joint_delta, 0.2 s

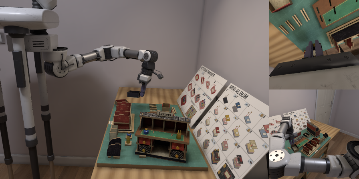R joints -41 100 87 98 74 98 -33, 718 -72 127, -15 4 -99, -43 -90 3, 9. Torso joints 609. Base. Camera 480 -1208 506, 16 94 -29, 99 -16 3

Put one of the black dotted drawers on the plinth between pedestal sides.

R495497484536500499558491 B500500500
